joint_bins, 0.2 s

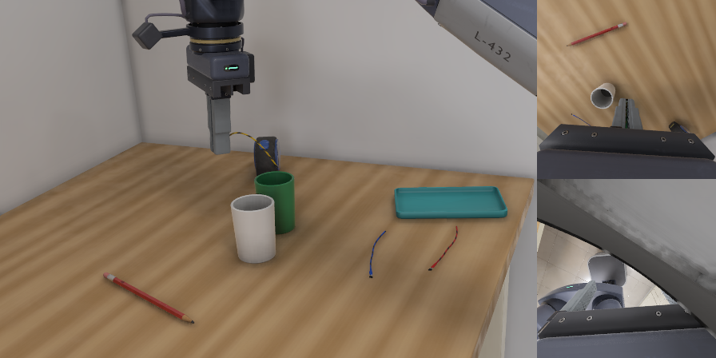R joints -18 -6 -8 98 -21 92 10, 334 -270 1176, 0 0 -100, 0 -100 0, 110. L joints 29 46 8 42 -27 83 -100, 557 529 1001, -1 6 -100, 98 22 0, 3. Torso joints 528. Camera -281 588 1270, 92 -13 -36, -17 -98 -8

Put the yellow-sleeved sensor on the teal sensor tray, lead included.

128 128 128 128 128 128 128 255 131 128 130 123 131 132 124 1 128
